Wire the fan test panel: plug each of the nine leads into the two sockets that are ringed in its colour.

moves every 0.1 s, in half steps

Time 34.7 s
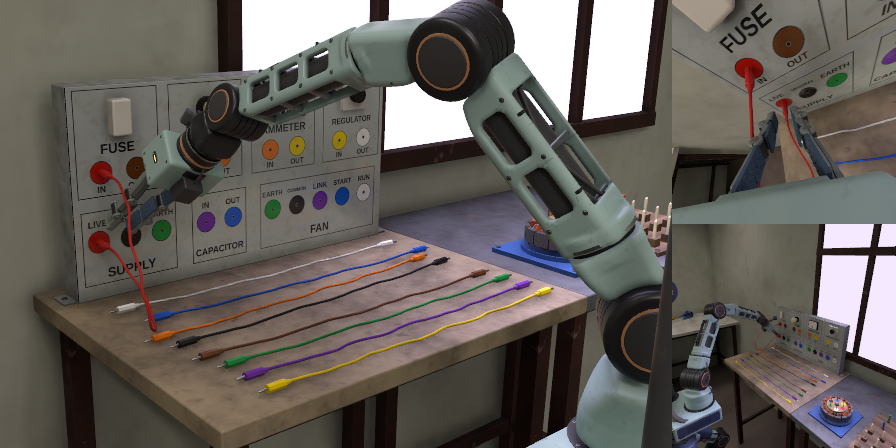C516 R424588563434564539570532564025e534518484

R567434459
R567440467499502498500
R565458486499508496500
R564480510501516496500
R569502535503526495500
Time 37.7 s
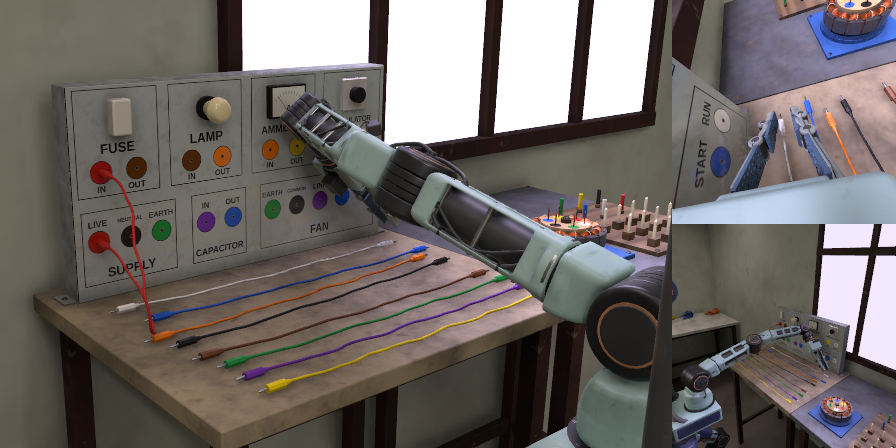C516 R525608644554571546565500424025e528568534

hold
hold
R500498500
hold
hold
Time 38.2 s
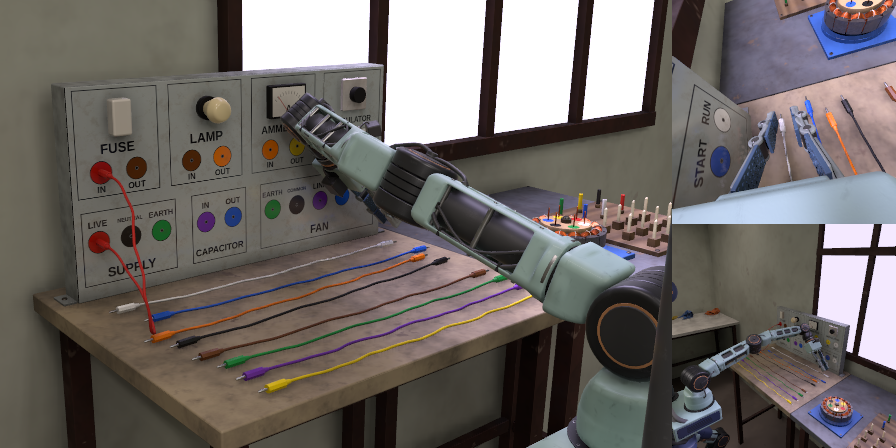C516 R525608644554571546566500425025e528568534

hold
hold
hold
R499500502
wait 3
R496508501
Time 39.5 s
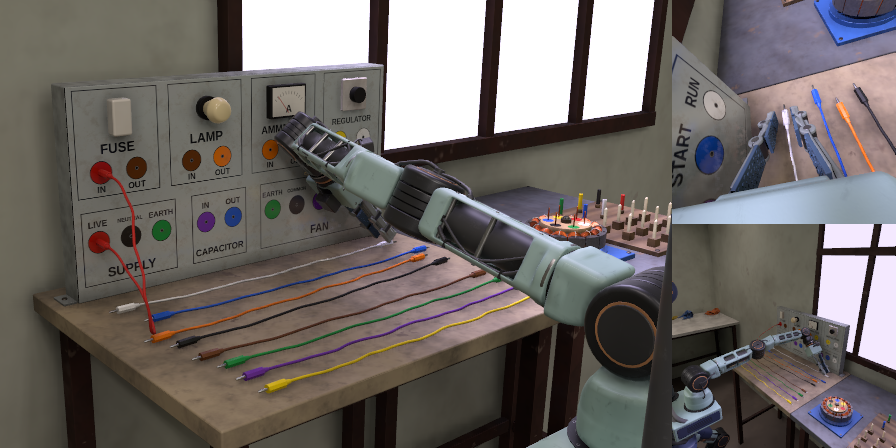C516 R522617646553570547566499425025e532576540

R498518499
R498510501
hold
hold
R500500500501500502475
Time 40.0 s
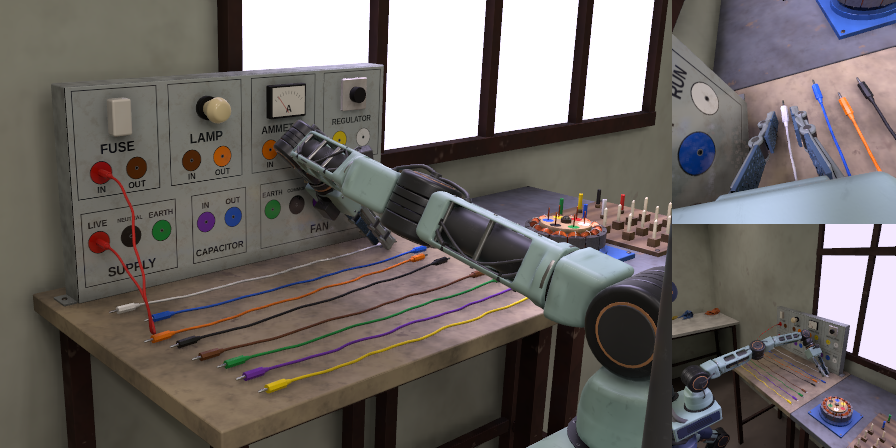C516 R522620646553570547566500425025e531577539

hold
R500502500
hold
hold
hold
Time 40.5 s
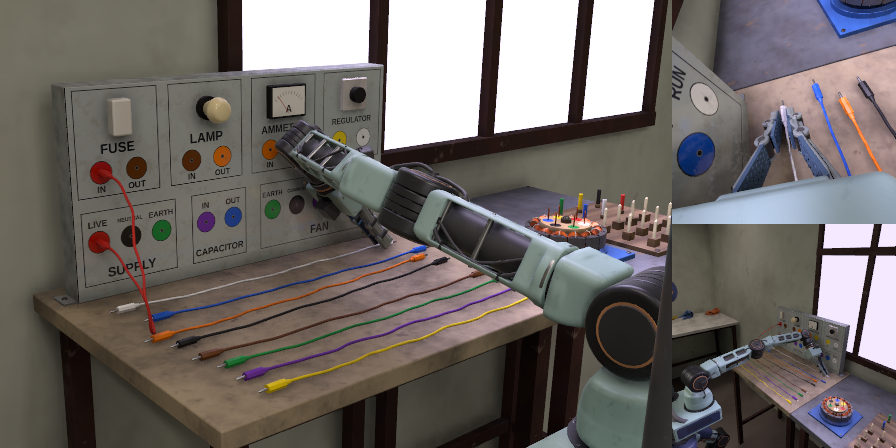C516 R522620646553571547566500425011e530576538

hold
hold
R500494500
R500486500500498500500
R505472494500494500500
R510462486500488500500e446448433
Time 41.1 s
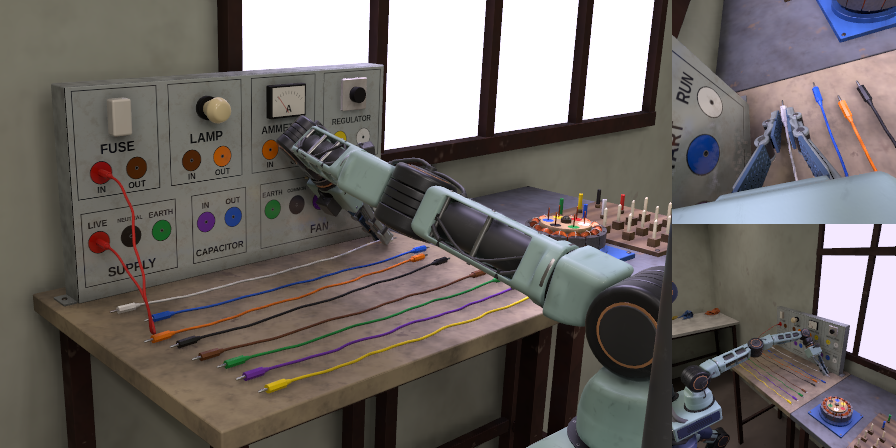C516 R522617646552571548568500427011e527572535

R518460476500482500500e441434409
R524460468500480500500
R528460462499476498500
R531456463499472498500
R535450462500468500500
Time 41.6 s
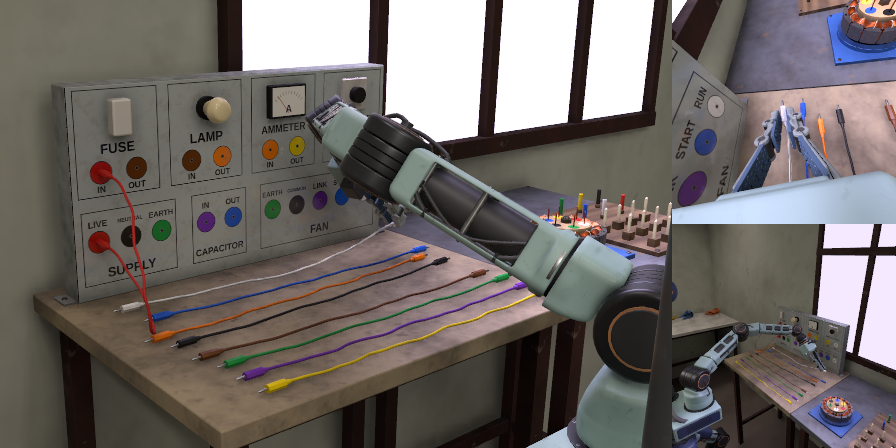C516 R528605638540571558582500443011e517552511

R533448463500466500500
R527450467499464498500
R522454475499464498500
R518452482498464501500
R514452490498464501500
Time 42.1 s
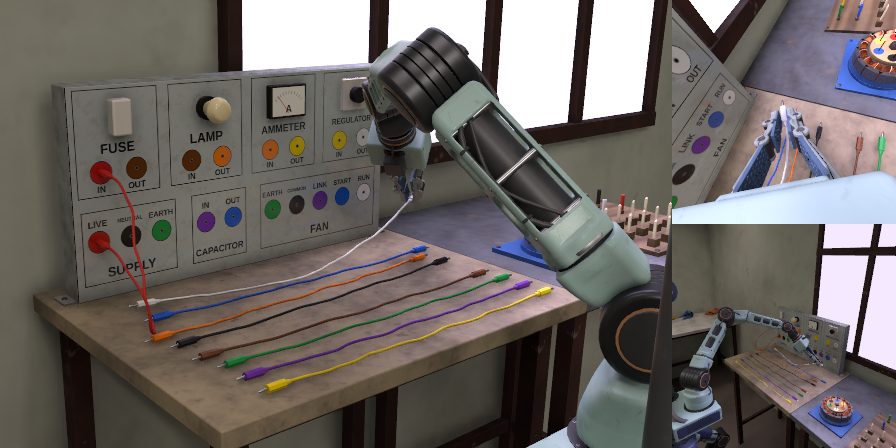C516 R535592630518571568597500474011e529526496

R511454497498464501500
R504456501500464500500
R501454504500464500500
R499454509500462500500
R496454514500462500500
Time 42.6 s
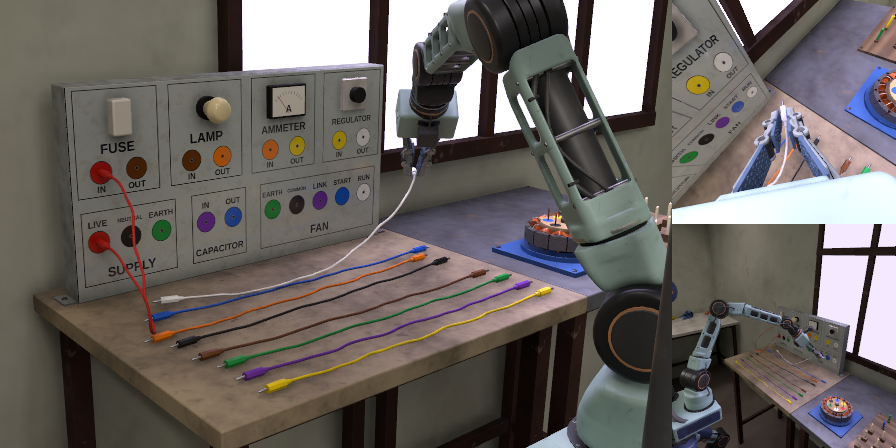C516 R536581630497571570600500505011e553510496

R491456517500462500500
R486458521500462500500
R482458531501462502500
R478464536501462502500
R474476539501464502500
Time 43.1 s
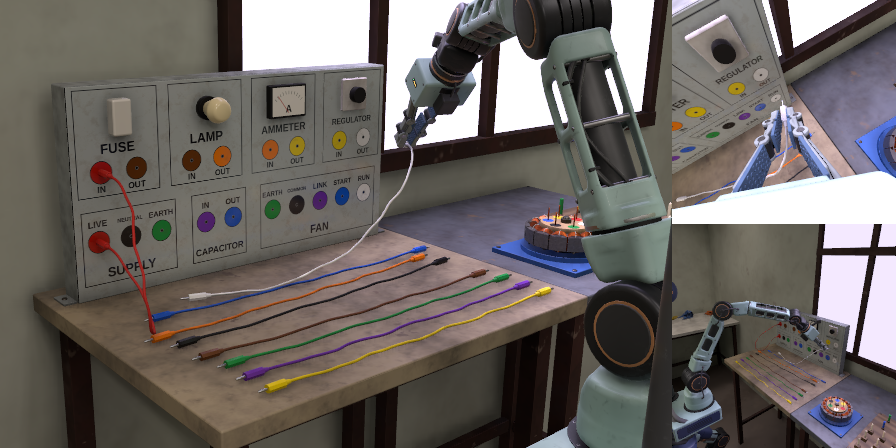C516 R533569637473571564592500539011e565510506

R470486540502464501500
R472496540502462501500
R472504538502464501500
R473514535500474500500
R474520531500486500500
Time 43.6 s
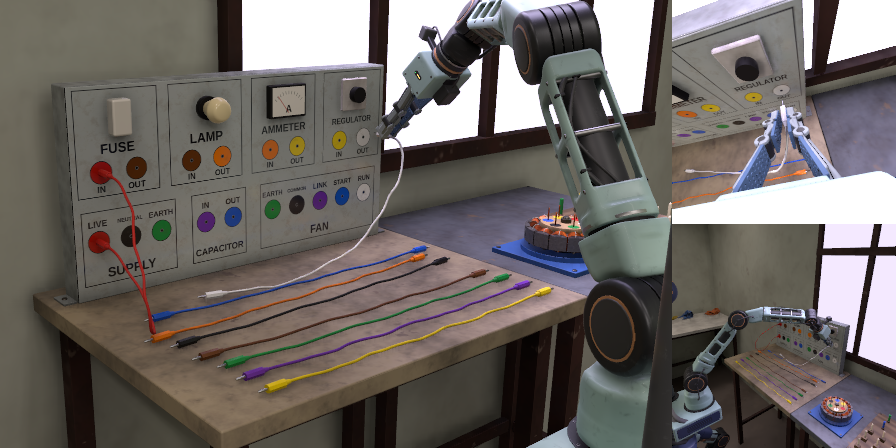C516 R525568648452571551573500569011e568520525

R480516523
R490508514
R495502506
hold
hold
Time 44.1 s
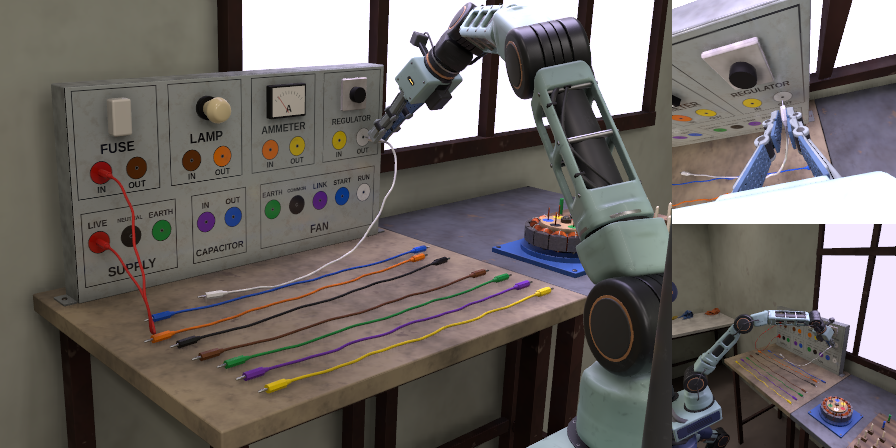C516 R522570652451571550571500570011e567524529

hold
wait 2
R499502502
R496502507
R494502508
R494500508502500501500
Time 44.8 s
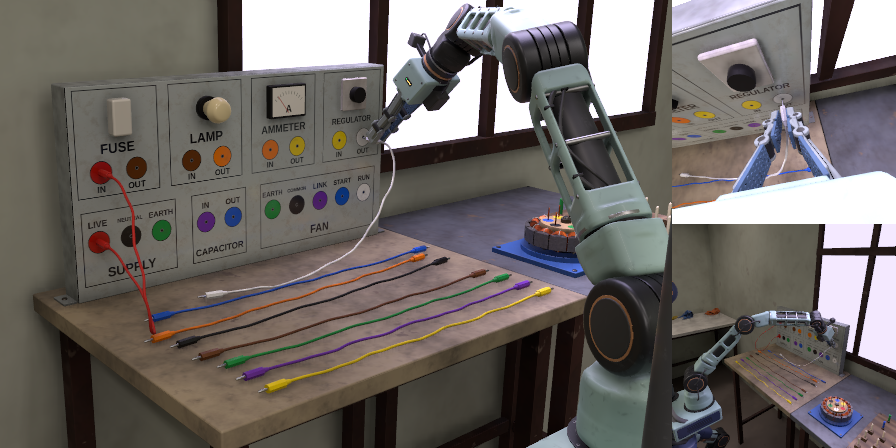C516 R521571653451571550571500570011e567525530

R494498508
R494500508
R492500509
R492500509
R490500509
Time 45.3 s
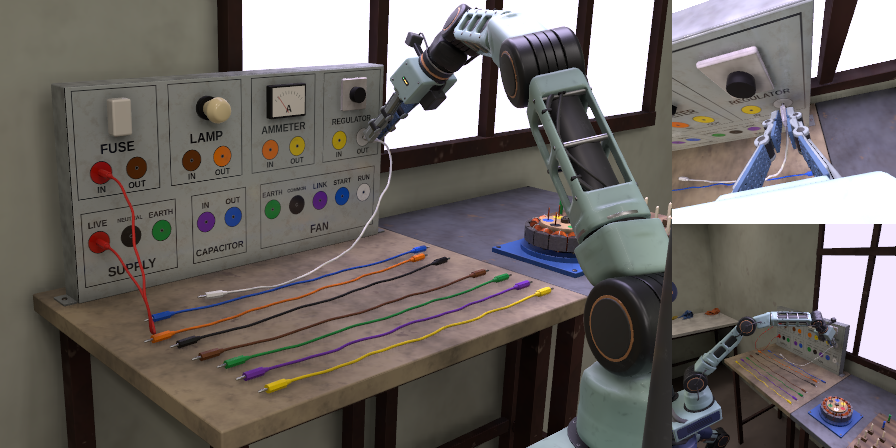C516 R520571655451571551571500570011e567527532

R490500509
R489500512
R485500513
R484500515
R482500516
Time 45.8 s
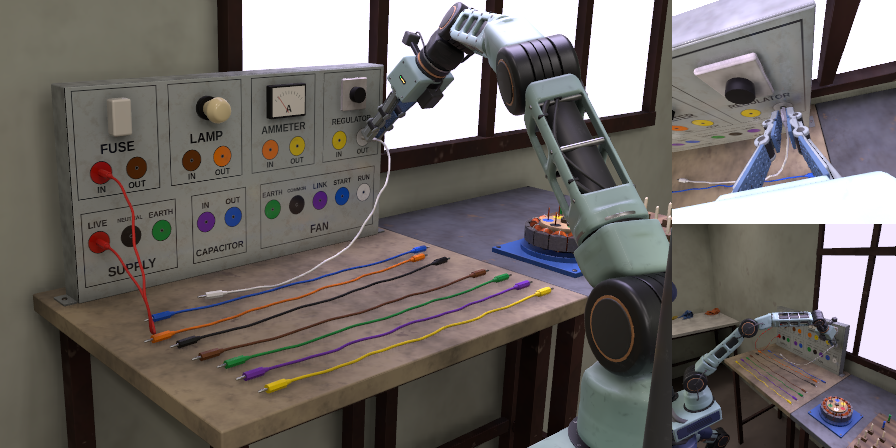C516 R519570656451572550572500570011e566530534

R484500515
R482500516
hold
hold
R492502507
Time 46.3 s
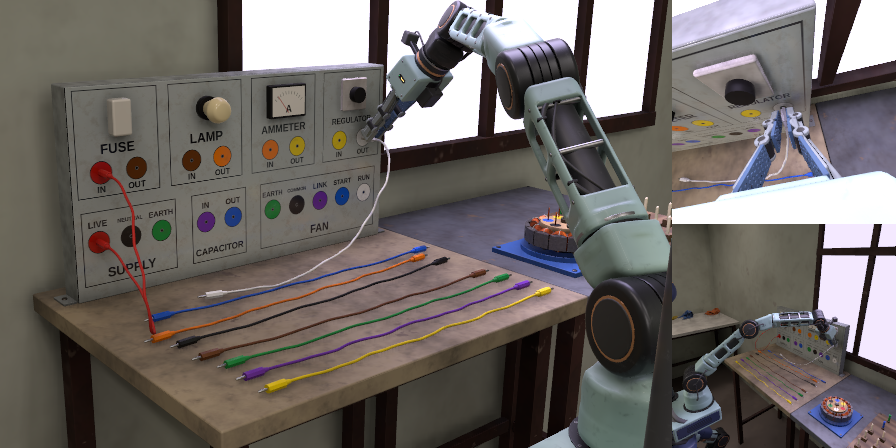C516 R519570656452572549572500570011e566531536

R498502499
R499502496
hold
hold
R498500499498498501513
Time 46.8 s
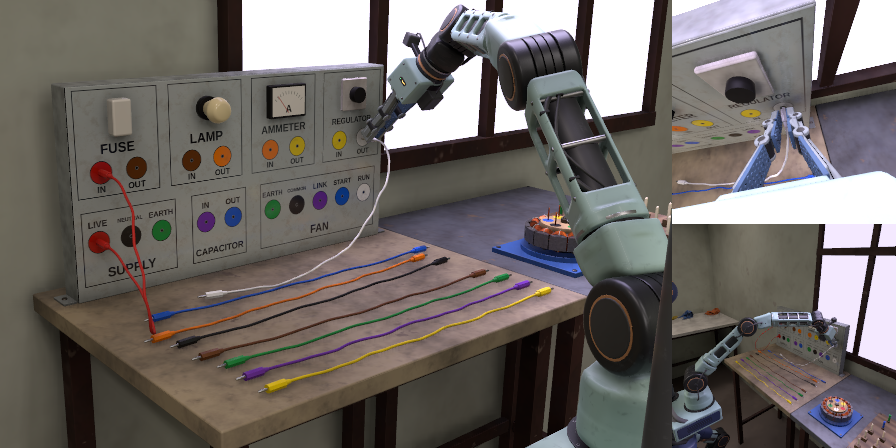C516 R519571656451570551572499570011e566528533

hold
hold
hold
R502500499
R505496496
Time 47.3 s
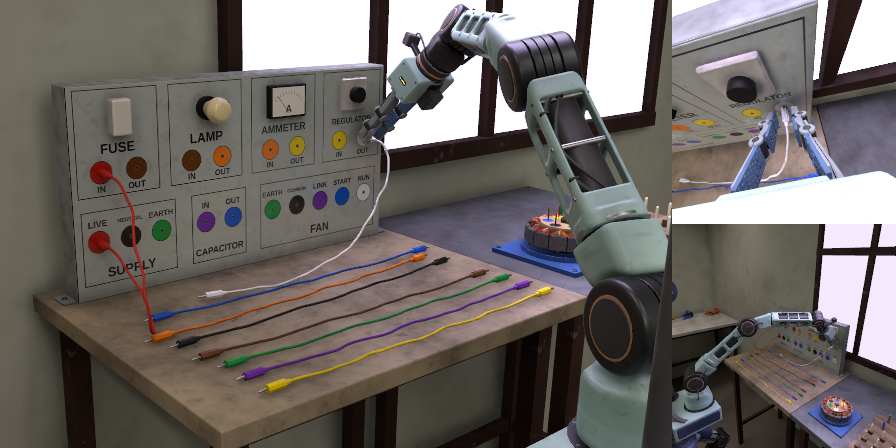C516 R519571656450571550571500570024e566529533

R508490493
R516476485
R518470471500498500500e504472472
R500476446500488500500
R470490423500474500500
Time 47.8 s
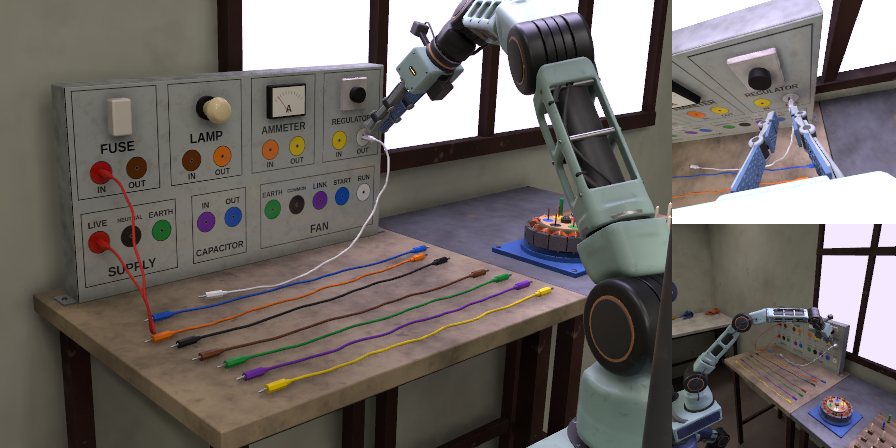C516 R520565646447570547567500575024e568522527

R452502410499466498500
R446508406499466498500
R441512403498464501500
R442514405498462501500
R442522411498462501500
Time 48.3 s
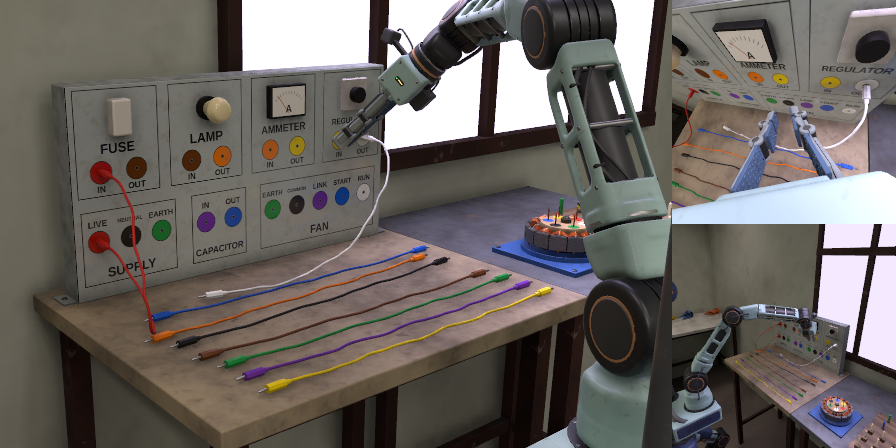C516 R505568621434570528539500592024e570514517

R438528412500462500500
R433536418499462498500
R432542422498462499500
R430552429498462501500
R431556437498464501500e471522521
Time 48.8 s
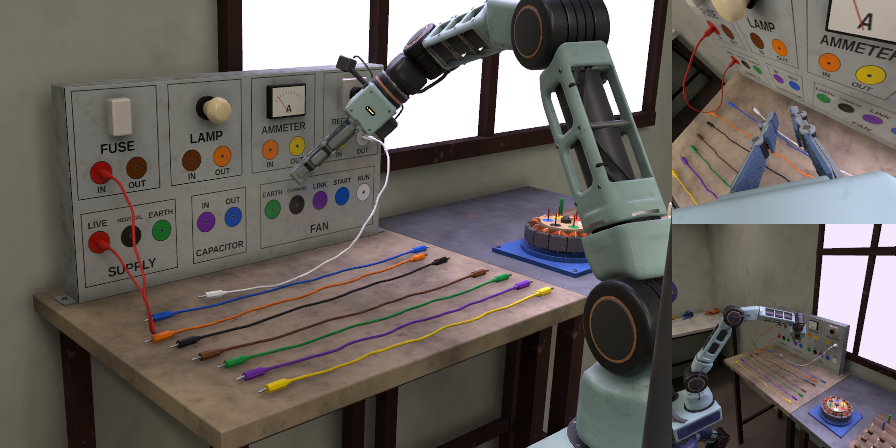C516 R486579600429571503504500600024e567514516

R431562439498462501500e464528528
R430566442500462500500
R431564446500464500500
R429564446500464500500
R432564448500464500500
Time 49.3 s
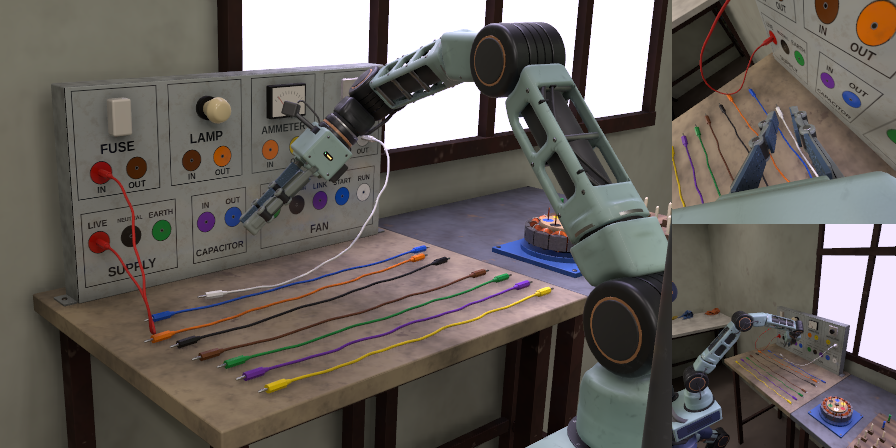C516 R467597585433571478469501595024e557524525

R436562448500466500500
R450550461501474502500
R464538471501482502500
R481524487
R490512495
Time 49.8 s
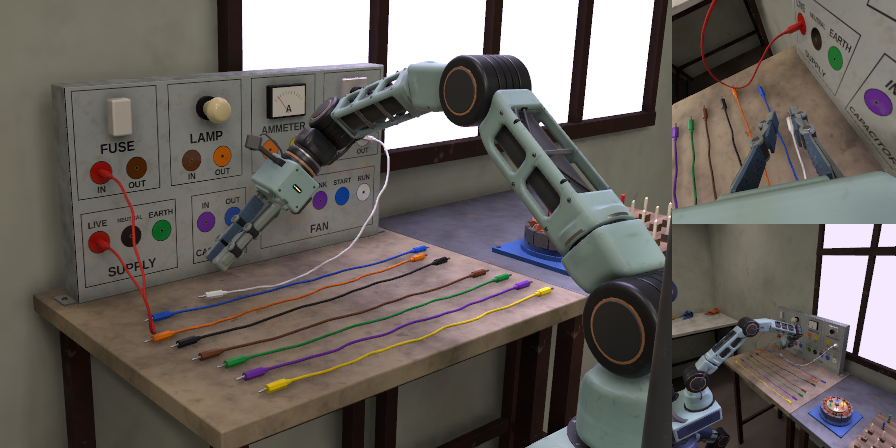C516 R457608577438571466453500588024e549535531

R498504499
hold
R500500500
R500500500
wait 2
R501512502
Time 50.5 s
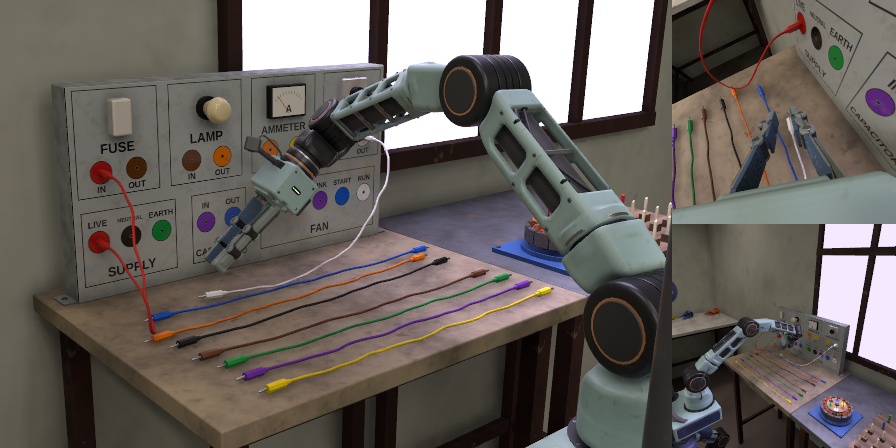C516 R456608577437571467453500588024e549535530

R501526504
R501540504
R499544504
R499540504
R501530502499498498500
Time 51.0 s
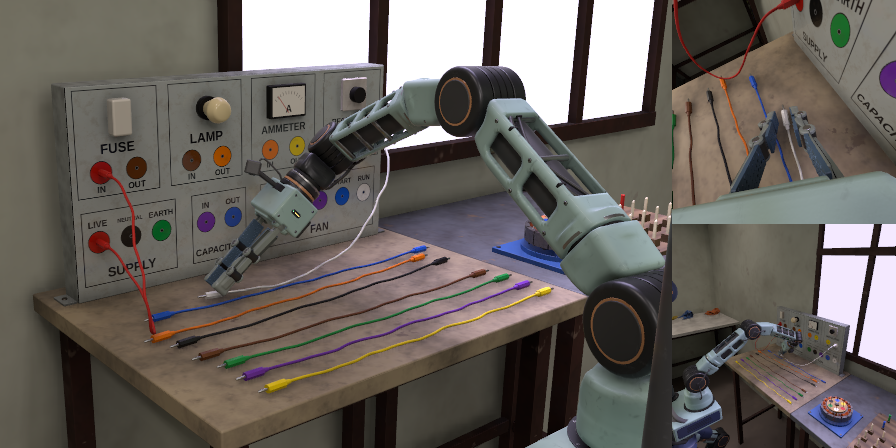C516 R456618578437570466453500588024e548539533

R502516501
R500510500500500500500
hold
hold
R500502500500500500476
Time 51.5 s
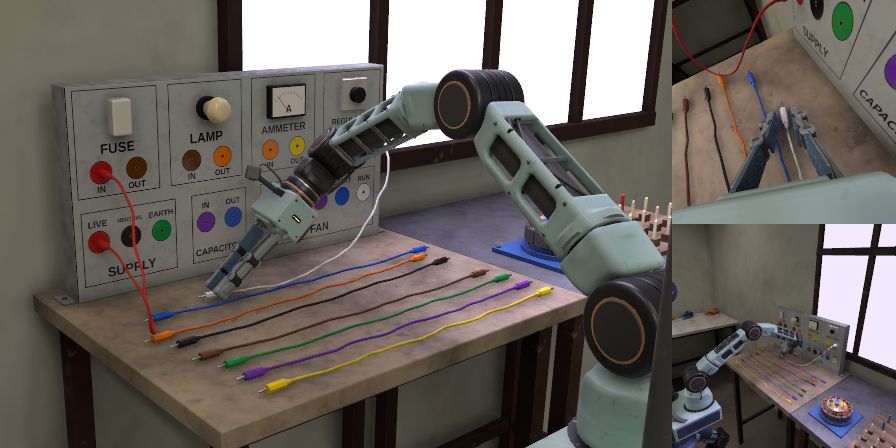C516 R457620578438571466453500588024e547540534

hold
hold
hold
hold
hold
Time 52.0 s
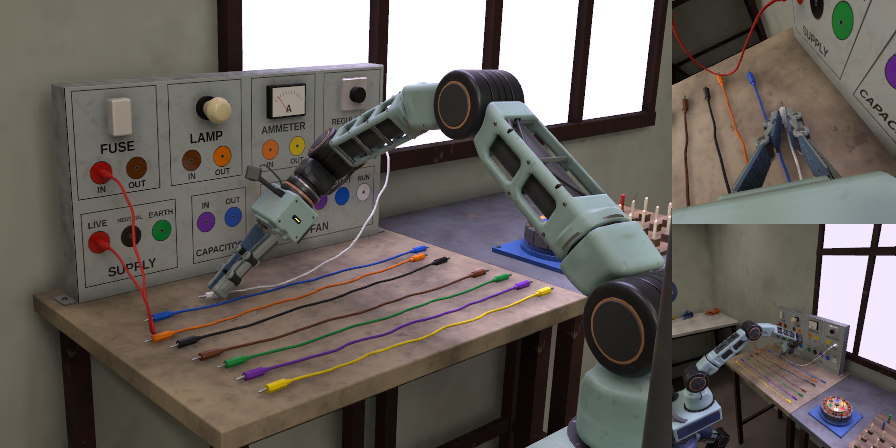C516 R457620578438570466453500588011e548540534

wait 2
R500496500
R502488499
R507474504502506501500
R517462509504512501500
R535452519507520502500e531440463
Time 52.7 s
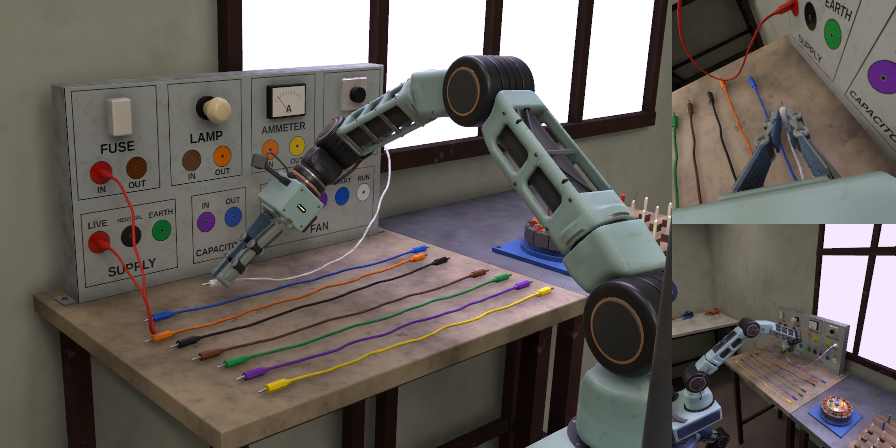C516 R459614579435571472458498591011e550535532

R552448528509528503500e544428451
R562448531512532505500e550426445
R564448533514534504500
R562448533513534502500
R562448533513532500500
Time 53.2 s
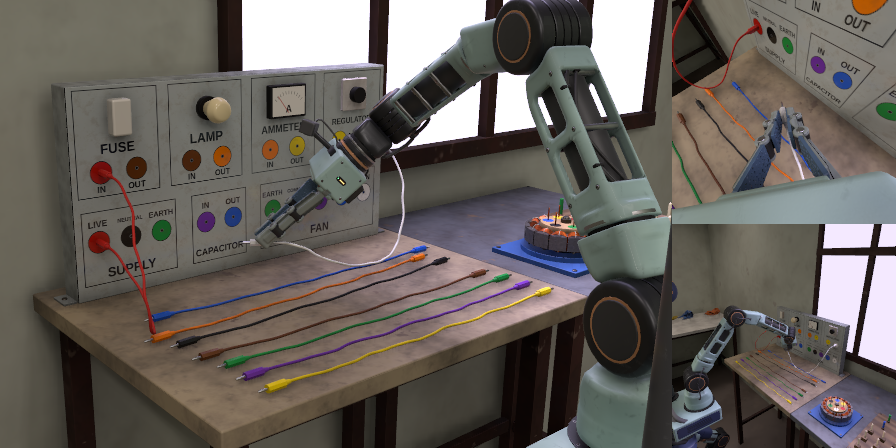C516 R474601587428570499485487598011e563516517

R562450533513532500500
R563452535513532500500
R563454535512534498500
R565456536512534498500
R568462538514534498500
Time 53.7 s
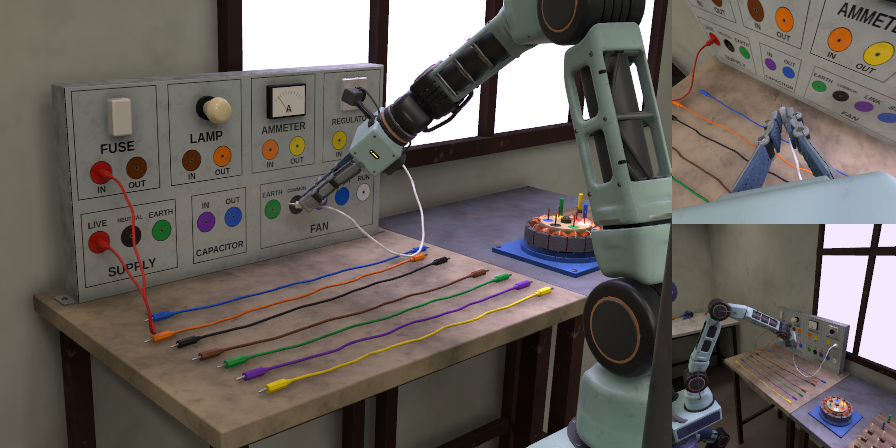C516 R494587597434568532519474595011e572506502

R569468542513534496500
R570470544513532494500
R571472547513532494500
R570480552511534495500
R566486557511534495500
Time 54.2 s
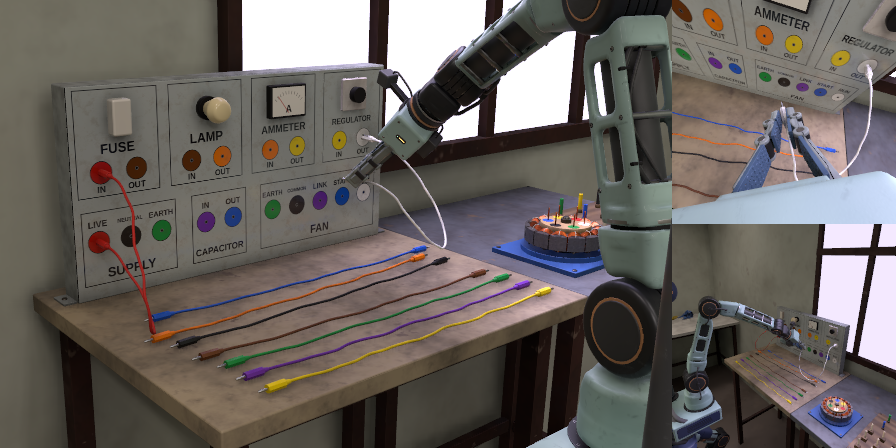C516 R513580610451565558545462581011e576502493

R560494565513534494500
R555500571512534492500
R546512574510534491500
R534522577510532493500
R511538578508524493500
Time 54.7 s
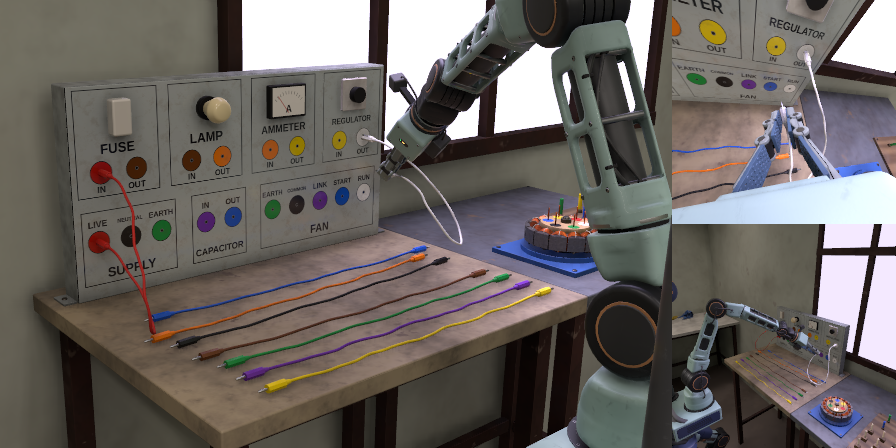C516 R526582630475561575564451560011e567506497

R495552579505514496500
R484560578501508498500
R483560574
R484550557
R489536541
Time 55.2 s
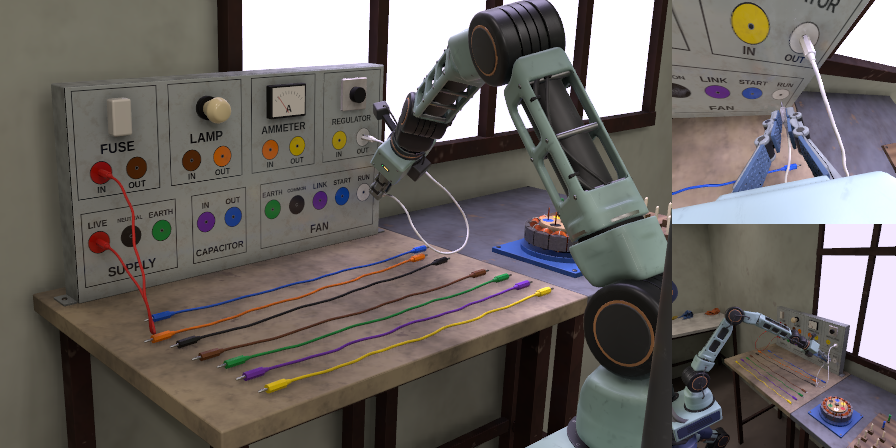C516 R522596649481561577566450556011e555518514

R492520523
R495512510
hold
R501502502
hold
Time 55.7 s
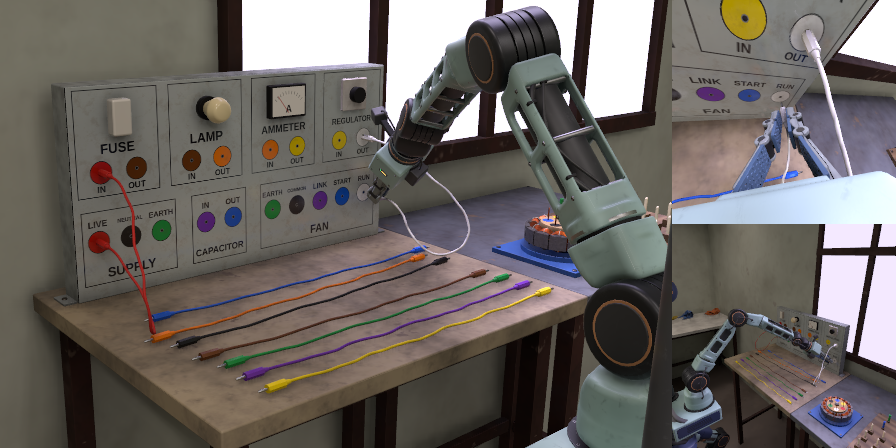C516 R522598651480560577566450556011e554521518

hold
hold
hold
hold
hold
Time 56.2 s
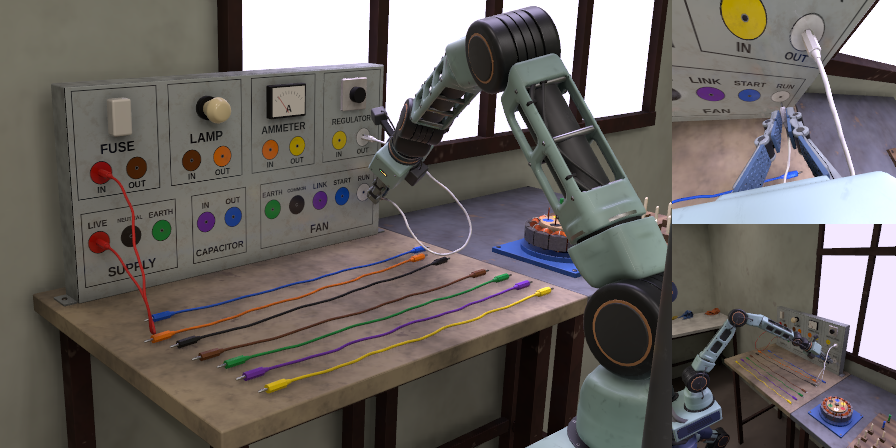C516 R522598651480561577566450556011e554521518

hold
hold
hold
hold
hold
R498500501
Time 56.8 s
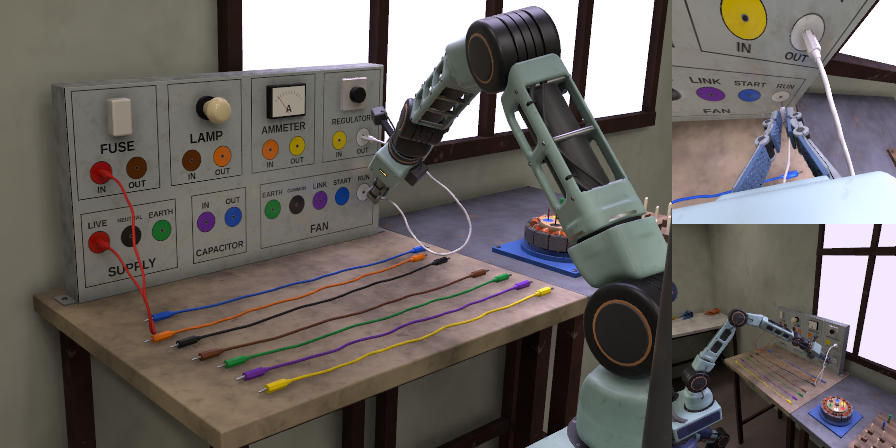C516 R522598651480561577566450556011e554521518

R497498503
R494498506
R492498509
R492500509
R494500508
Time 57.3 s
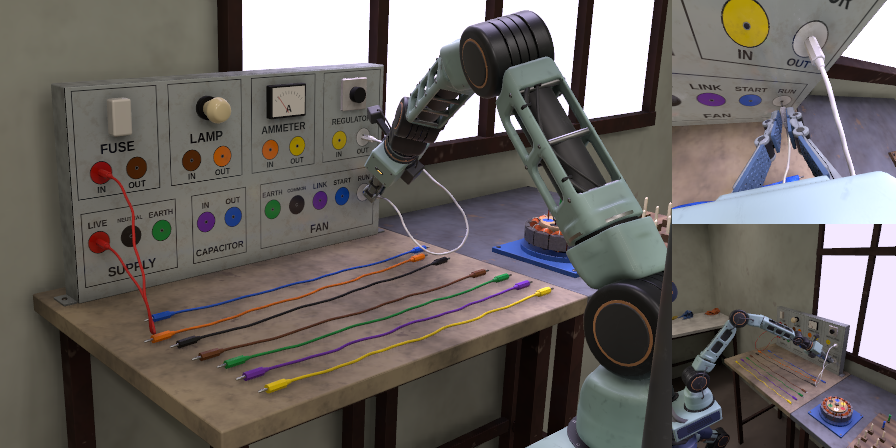C516 R520598653480561577566450556011e553522519

R494500508
R494500508
R492500509502500501500
R490500509
R489500512
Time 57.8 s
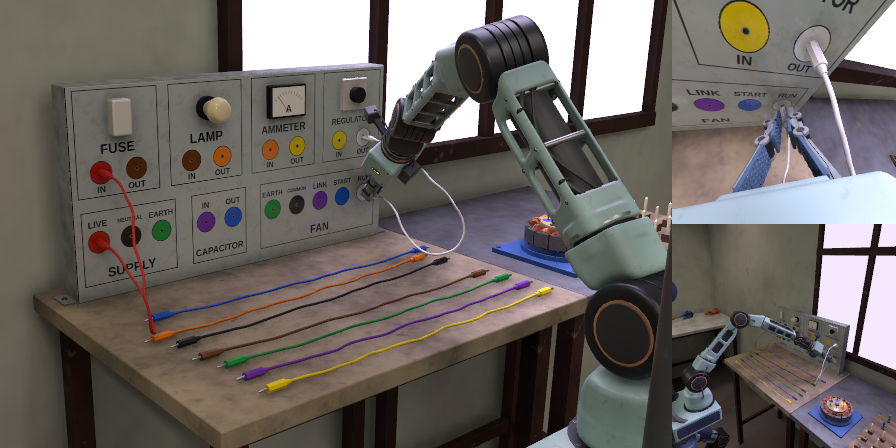C516 R519598655480560577566450556011e551524520

R489500512500500500500
R488500514
R486500515e487514506
R484500517
R484500517
